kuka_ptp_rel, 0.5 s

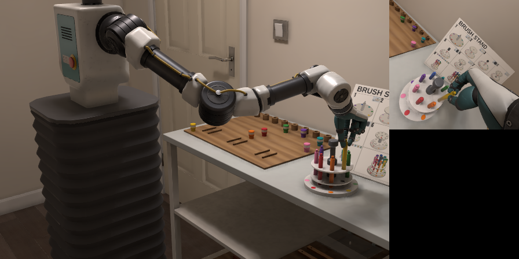R joints 26 54 69 67 -66 -28, 506 -582 165, 6 2 -100, 98 17 6, 4, tips 15 36 124, 24 53 126, 7 56 125, -10 43 56, -22 42 51. Torso joints 402. Base. Camera -659 -1472 691, 54 78 -32, 81 -58 -3

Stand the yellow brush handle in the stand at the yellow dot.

PTP_REL {A1 0.56, A2 -2.71, A3 -4.32, A4 -1.21, A5 1.90, A6 -3.65}
GRIP(0.0)
SET_thumb({thumb_x 0.9, thumb_y 0.6, thumb_z -0.1})
